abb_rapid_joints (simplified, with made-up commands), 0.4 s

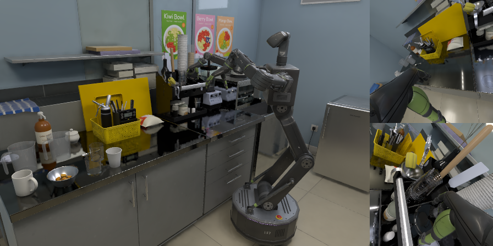R joints 87 47 -63 59 71 -66 -2, 674 -401 341, 12 -7 -99, 98 16 11, 60, tips 15 -6 125, 15 95 125, 6 44 67, -10 41 60, -21 40 55. L joints 108 62 -78 125 80 -91 62, 427 226 390, 0 0 -100, -100 0 0, 96, tips 15 12 123, 21 -106 124, 4 -106 125, -13 -107 122, -28 -104 102. Torso joints 479. Base. Camera 371 1801 707, 15 -93 -33, -99 -17 2
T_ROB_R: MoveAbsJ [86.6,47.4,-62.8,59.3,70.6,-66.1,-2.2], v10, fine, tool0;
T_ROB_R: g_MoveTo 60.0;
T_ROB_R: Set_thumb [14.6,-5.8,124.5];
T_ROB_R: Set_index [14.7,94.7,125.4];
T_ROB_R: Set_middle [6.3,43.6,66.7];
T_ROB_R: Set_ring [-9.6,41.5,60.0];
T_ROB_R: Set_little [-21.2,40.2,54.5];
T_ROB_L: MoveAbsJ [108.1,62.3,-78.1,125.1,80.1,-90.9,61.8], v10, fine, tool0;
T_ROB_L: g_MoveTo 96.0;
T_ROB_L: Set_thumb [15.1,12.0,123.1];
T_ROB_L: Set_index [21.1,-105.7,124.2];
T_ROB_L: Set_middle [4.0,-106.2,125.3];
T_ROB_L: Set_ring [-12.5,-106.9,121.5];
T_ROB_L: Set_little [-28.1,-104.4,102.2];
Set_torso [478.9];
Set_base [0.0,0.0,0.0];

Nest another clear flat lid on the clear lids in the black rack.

T_ROB_R: MoveAbsJ [89.0,42.5,-63.1,48.8,70.2,-66.9,-7.5], v150, fine, tool0;
T_ROB_R: g_MoveTo 44.9;
T_ROB_R: Set_thumb [14.6,0.3,125.8];
T_ROB_R: Set_index [14.8,88.7,126.2];
T_ROB_R: Set_middle [6.2,43.6,66.6];
T_ROB_R: Set_ring [-9.6,41.6,59.7];
T_ROB_R: Set_little [-20.4,40.2,55.3];
T_ROB_L: MoveAbsJ [108.2,62.3,-78.1,125.1,80.2,-90.9,61.8], v10, fine, tool0;
Set_base [0.0,0.1,0.0];
